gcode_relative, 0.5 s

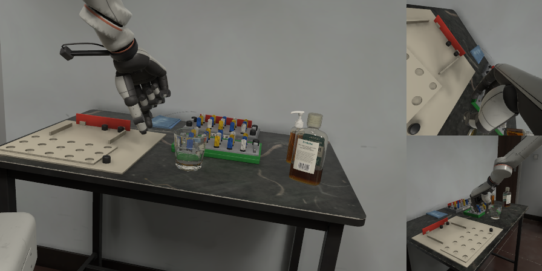R 633 -284 838, -10 -29 -95, 95 -32 -1, 21, tips 21 37 177, 22 97 178, 9 61 105, -14 57 94, -30 55 84. Base. Camera -288 -203 1078, 93 -24 -27, -22 -97 9

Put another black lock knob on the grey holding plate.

G91 G1 X-53.1 Y82.5 Z-18.0 A0.2 B-0.1 C-12.1 S21.3
